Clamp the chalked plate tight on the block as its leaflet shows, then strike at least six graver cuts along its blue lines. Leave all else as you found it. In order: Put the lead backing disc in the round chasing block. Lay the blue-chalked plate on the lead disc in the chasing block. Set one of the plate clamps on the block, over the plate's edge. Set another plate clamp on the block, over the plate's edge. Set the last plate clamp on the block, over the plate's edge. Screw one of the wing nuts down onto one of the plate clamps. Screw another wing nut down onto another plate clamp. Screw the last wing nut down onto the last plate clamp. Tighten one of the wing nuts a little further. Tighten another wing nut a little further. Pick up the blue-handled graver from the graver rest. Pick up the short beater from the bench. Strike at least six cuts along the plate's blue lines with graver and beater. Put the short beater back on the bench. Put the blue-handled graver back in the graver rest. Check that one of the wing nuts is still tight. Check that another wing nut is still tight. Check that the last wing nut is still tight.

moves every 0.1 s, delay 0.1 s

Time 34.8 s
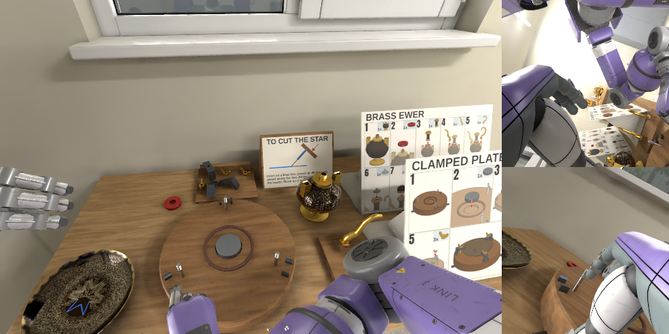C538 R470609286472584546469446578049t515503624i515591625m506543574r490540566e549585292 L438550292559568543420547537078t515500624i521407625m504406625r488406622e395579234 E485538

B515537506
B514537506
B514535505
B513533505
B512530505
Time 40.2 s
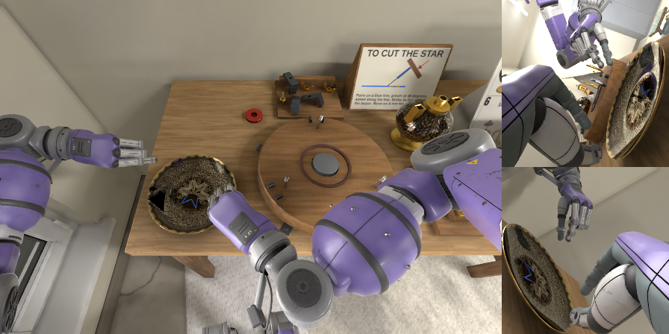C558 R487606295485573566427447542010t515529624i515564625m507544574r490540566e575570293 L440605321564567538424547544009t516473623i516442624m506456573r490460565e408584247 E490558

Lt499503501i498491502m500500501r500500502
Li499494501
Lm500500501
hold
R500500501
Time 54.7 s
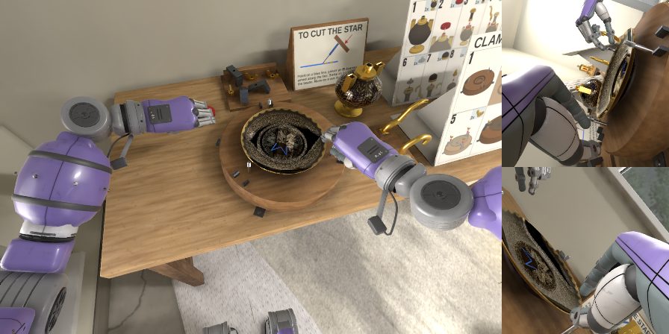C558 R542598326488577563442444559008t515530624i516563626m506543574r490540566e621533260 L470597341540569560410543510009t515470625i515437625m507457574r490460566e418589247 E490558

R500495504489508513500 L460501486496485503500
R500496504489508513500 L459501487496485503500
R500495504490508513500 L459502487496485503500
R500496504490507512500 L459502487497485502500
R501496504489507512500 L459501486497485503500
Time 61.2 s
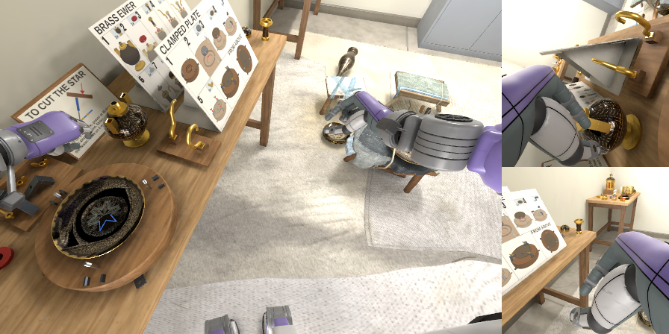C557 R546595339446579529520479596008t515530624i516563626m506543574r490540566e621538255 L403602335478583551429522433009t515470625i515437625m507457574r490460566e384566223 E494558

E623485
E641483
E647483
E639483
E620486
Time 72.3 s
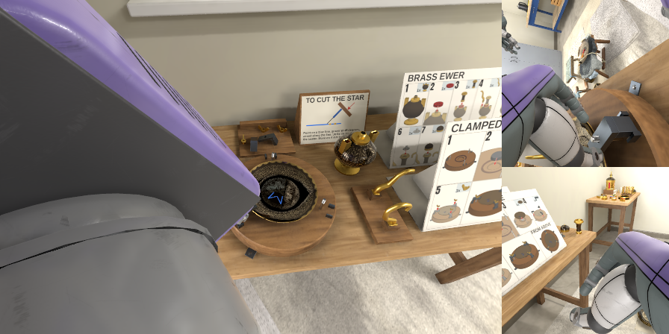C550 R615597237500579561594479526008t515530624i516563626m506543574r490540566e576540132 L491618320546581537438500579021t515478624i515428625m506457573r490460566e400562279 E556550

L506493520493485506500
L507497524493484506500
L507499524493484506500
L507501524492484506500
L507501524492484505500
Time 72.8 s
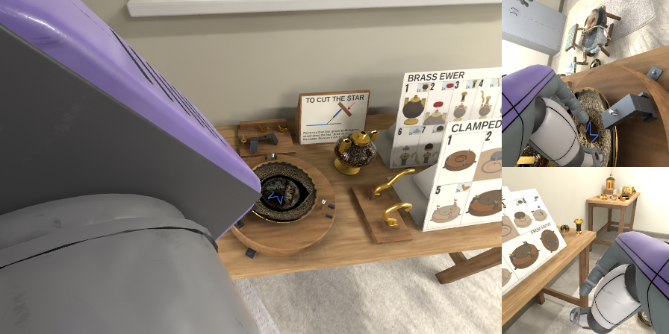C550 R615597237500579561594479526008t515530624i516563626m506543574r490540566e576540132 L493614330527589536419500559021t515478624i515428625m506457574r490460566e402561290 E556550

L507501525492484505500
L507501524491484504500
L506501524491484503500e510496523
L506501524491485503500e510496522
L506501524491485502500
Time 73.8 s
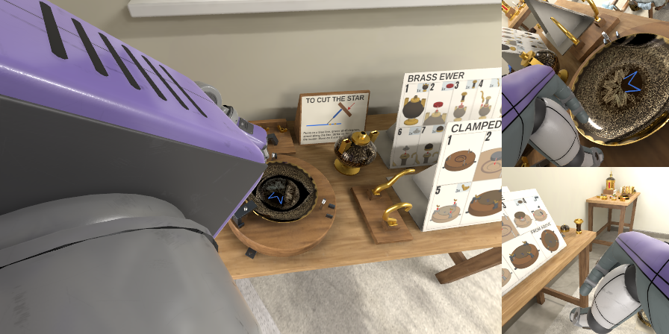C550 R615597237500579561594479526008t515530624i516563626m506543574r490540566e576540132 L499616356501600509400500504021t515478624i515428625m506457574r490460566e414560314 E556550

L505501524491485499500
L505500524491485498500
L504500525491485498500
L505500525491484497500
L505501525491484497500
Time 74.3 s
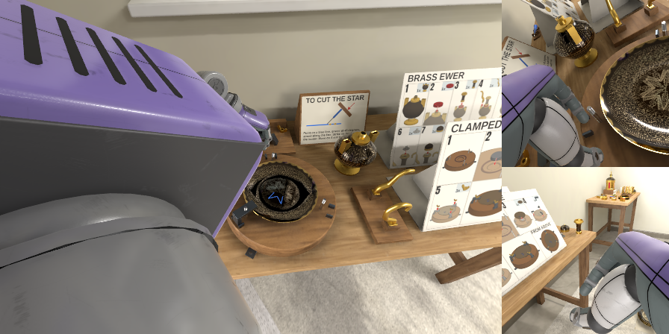C550 R615597237500579561594479526008t515530624i516563626m506543574r490540566e576540132 L502617368503600491403500475021t515478624i515428625m506457574r490460566e421558322 E556550

L504501524492485497500
L504500524492485496500e510500508
L504500524492484495500e510501507
L504500525493484494500
L504500524493484494500
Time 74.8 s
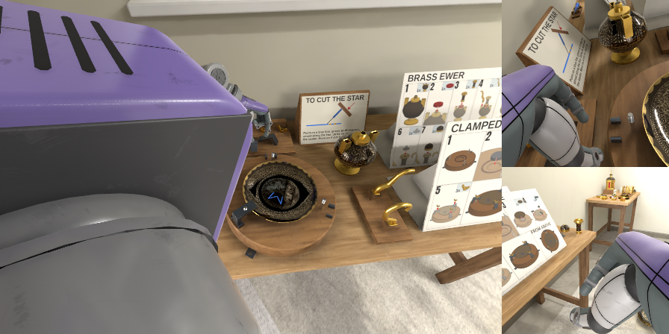C550 R615597237500579561594479526008t515530624i516563626m506543574r490540566e576540132 L504617381514596477415500447021t515478624i515428625m506457574r490460566e427559327 E556550

L503501523493484494500
L503500524493484494500
L504500524493484493500
L504500523494485493500
L503501522495485493500
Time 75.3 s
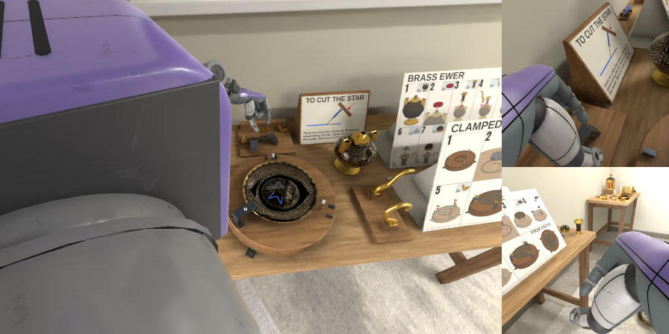C550 R615597237500579561594479526008t515530624i516563626m506543574r490540566e576540132 L507616394534590471434500425021t515478624i515428625m506457574r490460566e434563330 E556550

L503502523496484492500
L503503523496484491500
L503505522496484491500
L502510517497485492500
L501515511497487493500
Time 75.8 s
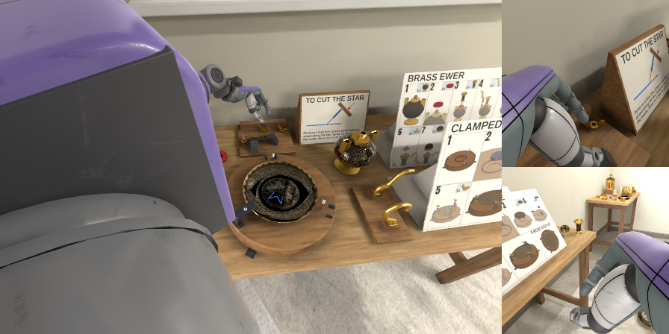C550 R615597237500579561594479526008t515530624i516563626m506543574r490540566e576540132 L510617406555580476459501409021t515478624i515428625m506457574r490460566e441568330 E556550

L501519505498492496500
L500520502500497499500
L500514501
hold
hold
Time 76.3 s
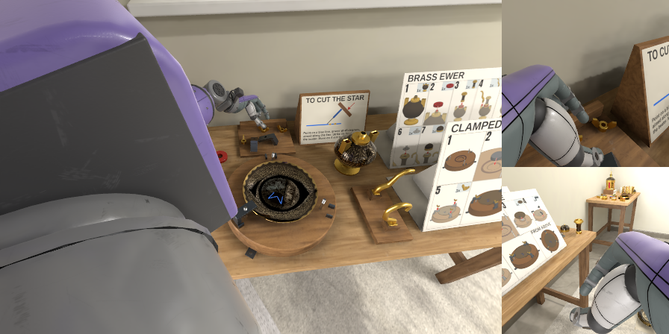C550 R615597237500579561594479526008t515530624i516563626m506543574r490540566e576540132 L510626410563576481471501404021t515478624i515428625m506457574r490460566e446573328 E556550

L500500499
hold
hold
L503504496
L506508490500500499500
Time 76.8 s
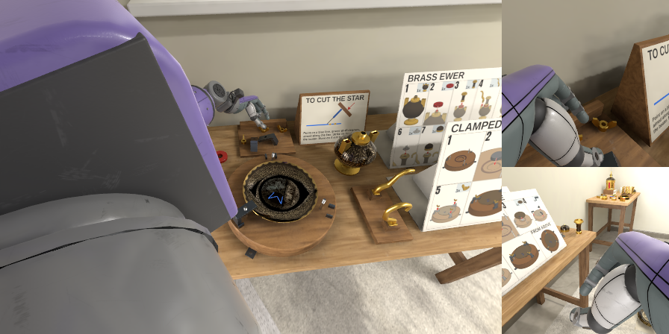C550 R615597237500579561594479526008t515530624i516563626m506543574r490540566e576540132 L511626410562576482471501404021t515478624i515428625m506457574r490460566e446574328 E556550

L507512486
L507513486
L507515489499500500500
L505517493
L502515497
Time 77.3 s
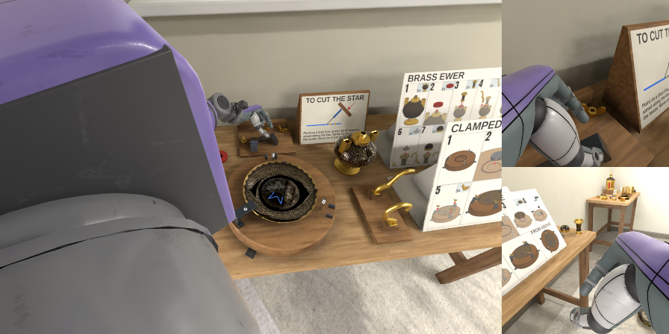C550 R615597237500579561594479526008t515530624i516563626m506543574r490540566e576540132 L514632403563575481471501404021t515478624i515428625m506457574r490460566e445577325 E556550

L501511499
L500506500
hold
hold
hold
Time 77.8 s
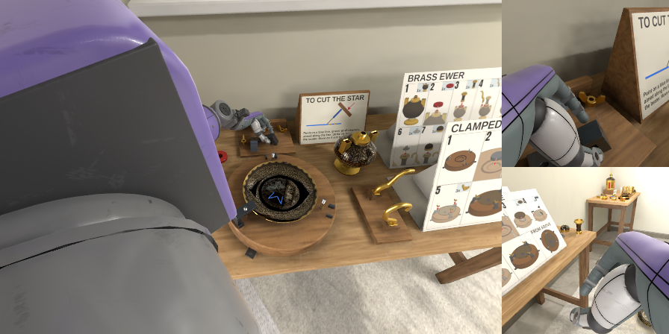C550 R615597237500579561594479526008t515530624i516563626m506543574r490540566e576540132 L515637403563575481471500404021t515478624i515428625m506457574r490460566e448580324 E556550

Lt500495500i500505500
hold
Lt500495500i500505500
Lt500495500i500505500
Lt500496500i500505500
Lt500500499i500506500
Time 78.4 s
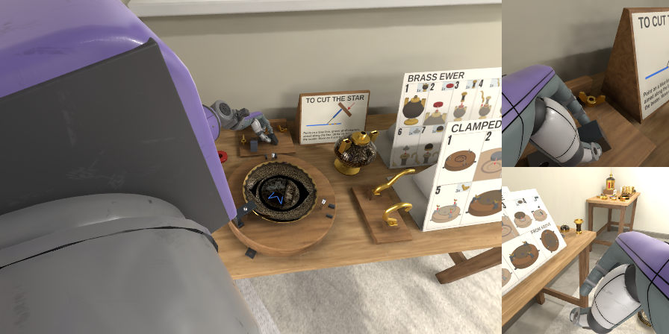C550 R615597237500579561594479526008t515530624i516563626m506543574r490540566e576540132 L515637403563575481471500404011t515472625i515435626m506457574r490460566e448580324 E556550

Lt501493498i501508498
Lt502477493i504521492m500500497r500500498
Lt504463484i506532483r500500497
Lt505460481i507535481m500500497r500500497
L500495500i506536480m500500497r500500497
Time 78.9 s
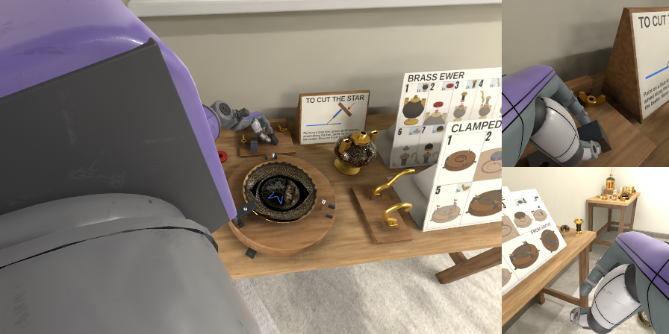C550 R615597237500579561594479526008t515530624i516563626m506543574r490540566e576540132 L515637403563575481471500404008t515470624i517438625m506457571r490460563e448580324 E556550

L500487500m500500497r500500497
L501477498501501501500m500500497r500500497e481485505
L503469495502501504500t506461481m500500497r500499497e474476508
L508467485503501508500e470470508
L516472470503502510500m500500497r500499498
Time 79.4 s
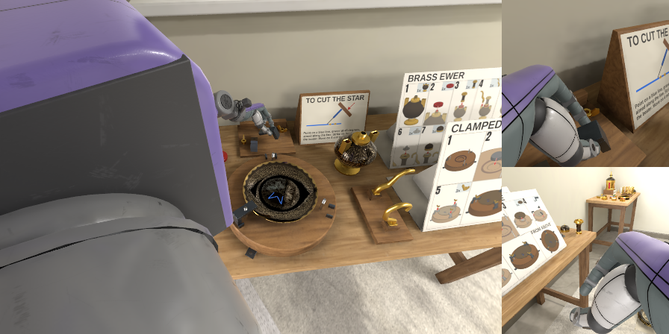C550 R615597237500579561594479526008t515530624i516563626m506543574r490540566e576540132 L516627401560578482470501405008t514470624i516438625m507456567r490459559e441574326 E556550

L522479458503503511500
L524484454503503511500m500499497r500499498
L524487453504503512500
L524488454504503512500
L524488454505503512500
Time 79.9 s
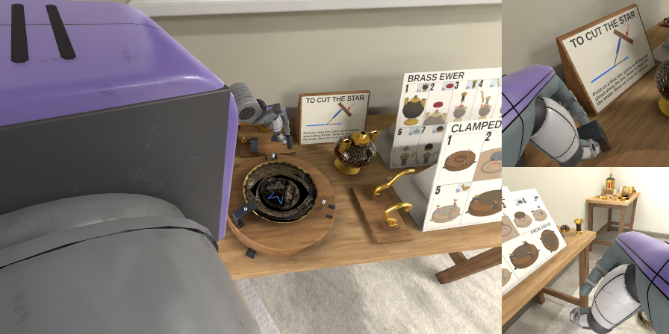C550 R615597237500579561594479526008t515530624i516563626m506543574r490540566e576540132 L526618378540591486465501406008t514470624i516438625m507456563r490458556e432565327 E556550

L522490454505502512500
L522490453504502512500
L522490453503503511500
L522491454503503509500
L521491453
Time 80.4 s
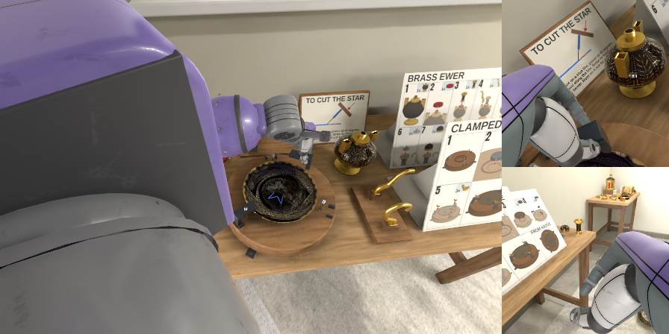C550 R615597237500579561594479526008t515530624i516563626m506543574r490540566e576540132 L538613354519598493461501408008t514470624i516438625m507455563r490458556e442573327 E556550

L520492452
L520494452
L517501459
L513511468
L508519480e509511491
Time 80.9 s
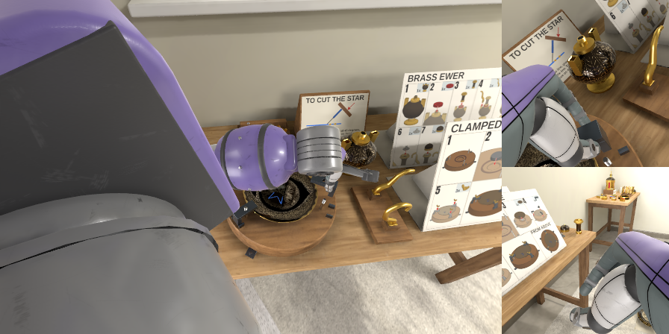C550 R615597238500579561594479526008t515530624i516563626m506543574r490540566e576540132 L548611330517598494460501408008t514470624i516438625m507455563r490458556e456585322 E556550

L503521492t507461481i507536481r500499500e501506494
L501515498e498503496
L500506500
hold
hold
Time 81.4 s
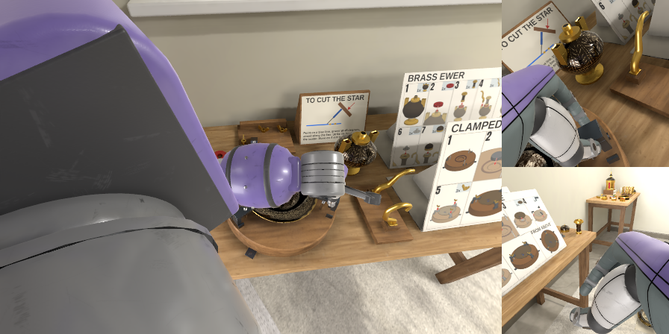C550 R615597237500579561594479526008t515530624i516563626m506543574r490540566e576540132 L549618326517598493460501408008t516470624i515438625m507456563r490457556e458588318 E556550

hold
L501501500500500502500
L501503501501501504500
L501504501
L500505500
L500506499
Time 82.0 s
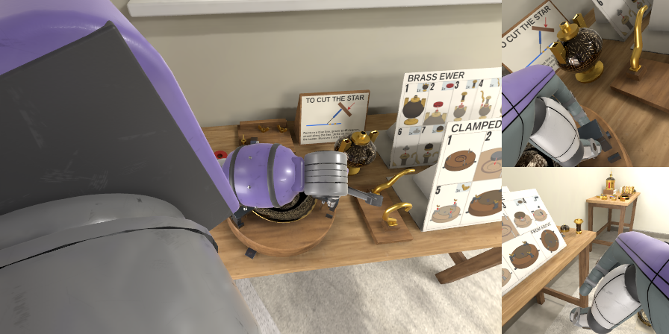C550 R615597237500579561594479526008t515530624i516563626m506543574r490540566e576540132 L549620326513599494460500409008t516470624i515438625m507456563r490457556e459588318 E556550

L500507500
L500508500
L500509500
L500509500
L500506500
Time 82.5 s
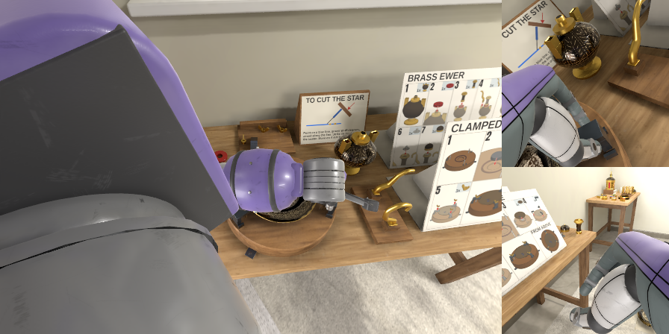C550 R615597237500579561594479526008t515530624i516563626m506543574r490540566e576540132 L549624326513599494460500409008t516470624i515438625m507456563r490457556e458589317 E556550

L499503500
hold
hold
hold
Lt502479493i503520493
Lt499500500i500501500
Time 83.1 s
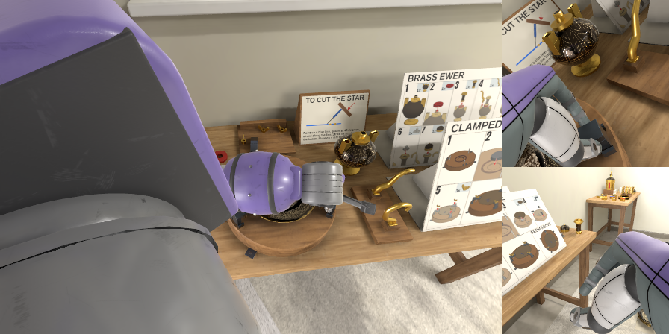C550 R615597237500579561594479526008t515530624i516563626m506543574r490540566e576540132 L549626326513599494460500409008t516470624i515438625m507456563r490457556e458589316 E556550

L501501500t500501500i500499500
Lt500501500i500499500
L500501500t500501500i500498500
Lt500502500i500498500
Lt500508500i500492500m500500503r500502504
Lt500506500i500494500m500500506r500501505
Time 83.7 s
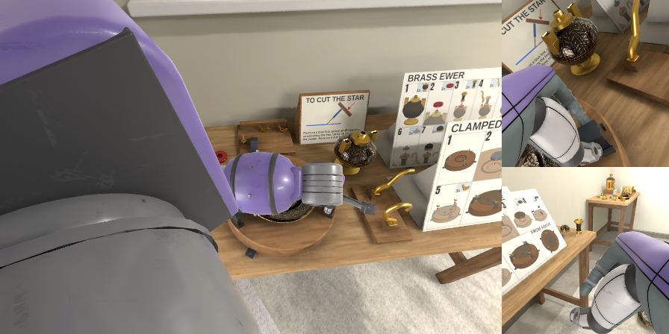C550 R615597237500579561594479526008t515530624i516563626m506543574r490540566e576540132 L549626326513599494460500409013t516473625i515434626m507456563r490457556e458589316 E556550

Lt500503500m500500507r500501505
Lm500500506r500501505
L500493500m500501505r500501504
L500482500r500501504
L499475503500497501500
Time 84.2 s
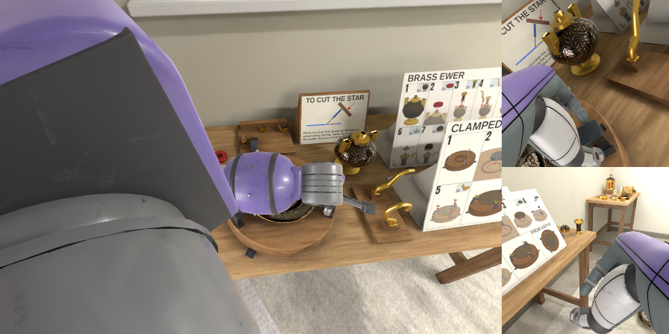C550 R615597237500579561594479526008t515530624i516563626m506543574r490540566e576540132 L549625326513599494460500409021t515479625i515428626m507456572r490459564e458589317 E556550

L496476506500491501500m499500501
L492482511500486501500e509499503
L487491518500482501500e504499502
L485498522500481501500
L484501523500481501500
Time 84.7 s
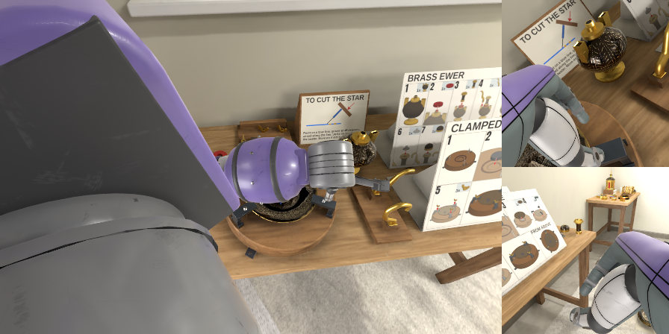C550 R615597237500579561594479526008t515530624i516563626m506543574r490540566e576540132 L546615331513599497478500403021t515479625i515428626m506457574r490460566e461588318 E556550

L484502522501482501500
L484503523501481501500
L484503524500481501500
L484502523500481501500
L484501523500481501500e503499502
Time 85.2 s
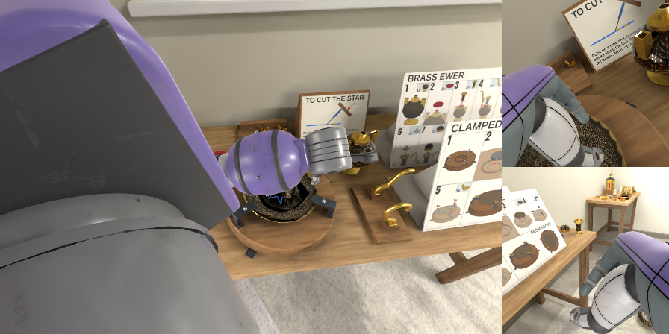C550 R615597237500579561594479526008t515530624i516563626m506543574r490540566e576540132 L537615344512599501513500401021t515479625i515428626m506457574r490460566e462589317 E556550

L484501523500481501500e504498503
L484502524500481501500e504497504
L486502522500482501500e498479524
L485501524500481501500e493461540
L482500525500481501500e494460535
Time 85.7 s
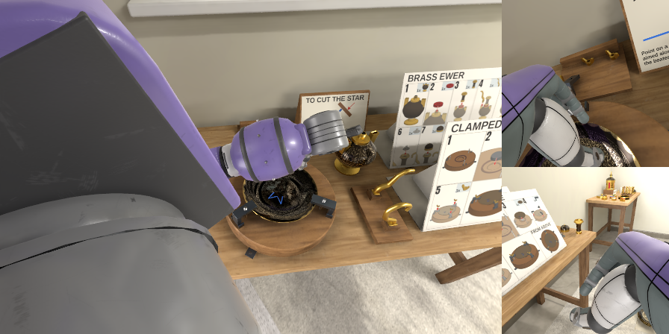C550 R615597237500579561594479526008t515530624i516563626m506543574r490540566e576540132 L528616356510599505547499412021t515479625i515428626m506457574r490460566e463586322 E556550

L482499524499481501500e497469524
L483499523499481500500e501476517
L484500523499481500500e502482513
L485500523499482501500e504485510
L485500523499482501500e505487508
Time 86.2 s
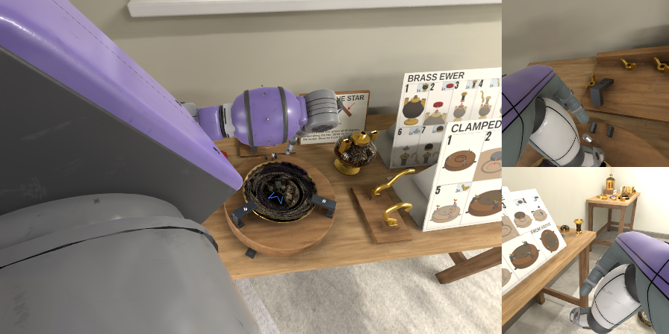C550 R615597237500579561594479526008t515530624i516563626m506543574r490540566e576540132 L519616370507600507575500434021t515479625i515428626m506457574r490460566e461570335 E556550

L484498524500481500500e505488507
L484499523500481500500e506491506
L484500523499481501500e508493505
L484500524499482501500e511494504
L484501524500482500500
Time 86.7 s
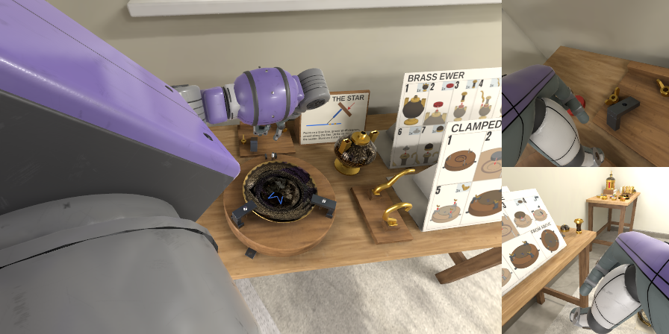C550 R614597237500579561594479526008t515530624i516563626m506543574r490540566e576540132 L510616382503600507593500464021t515479625i515428626m506457574r490460566e465564339 E556550

L486505521500482500500
L489511517500483500500
L494517510500487500500
L497522504
L499518500500498501500
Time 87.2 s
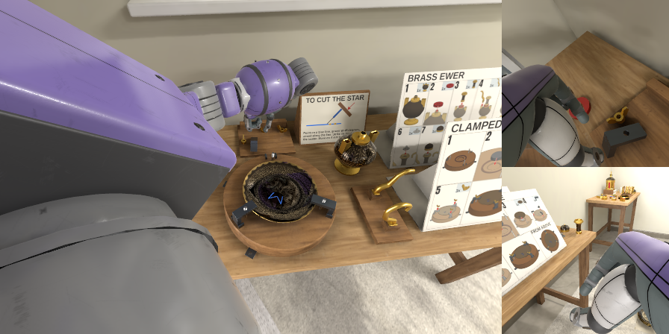C550 R615597237500579561594479526008t515530624i516563626m506543574r490540566e576540132 L503621392501600506600500495021t515479625i515428626m506457574r490460566e473564339 E556550

L500509500
L501502500501500500500
hold
hold
L498504503
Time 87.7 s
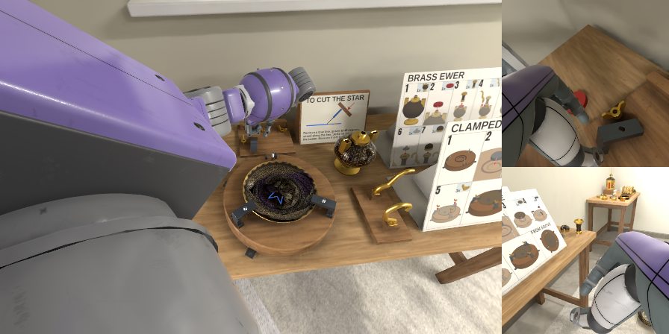C550 R615597237500579561594479526008t515530624i516563626m506543574r490540566e576540132 L503626392500600507600500497021t515479625i515428626m506457574r490460566e475565338 E556550

L496509507
L496513509501500500500
L496515509
L497515507
L498515503
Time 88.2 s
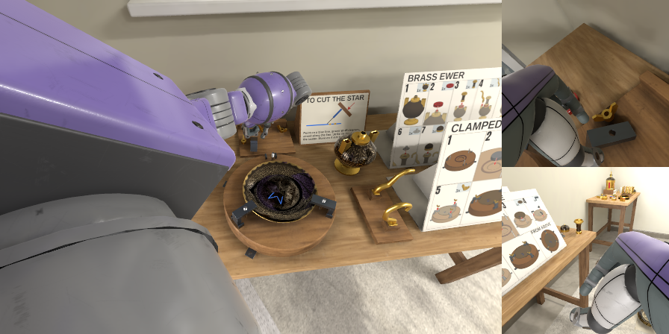C550 R615597237500579561594479526008t515530624i516563626m506543574r490540566e576540132 L501631396500600508600500497021t515479625i515428626m506457574r490460566e479566337 E556550

L499513501
L500510500
L500504501501500500500
L500501500
hold
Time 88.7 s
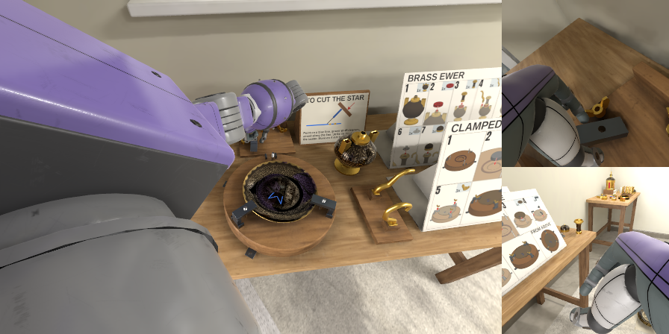C550 R615597237500579561594479526008t515530624i516563626m506543574r490540566e576540132 L501637397500600508600500497021t515479625i515428626m506457574r490460566e482567336 E556550

hold
Lt500496500i500503500
Lt500494500i500506500
hold
Lt500495500i500506500
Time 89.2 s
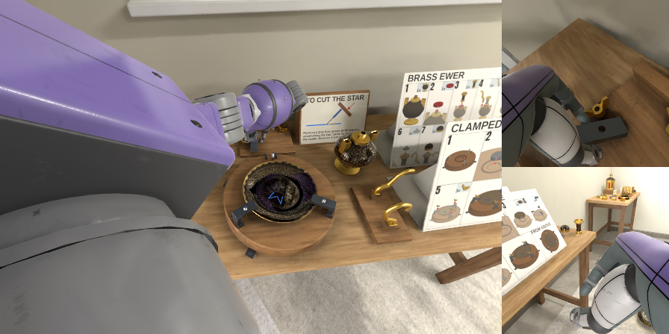C550 R615597237500579561594479526008t515530624i516563626m506543574r490540566e576540132 L501637397500600508600500497015t516474625i515432626m506457574r490460566e482567336 E556550

Lt499495500i500506500
Lt499495500i500506500
Lt500493498i501509498
Lt502478492i503523491m500500498r500500497
Lt505465484i507535482m501500497
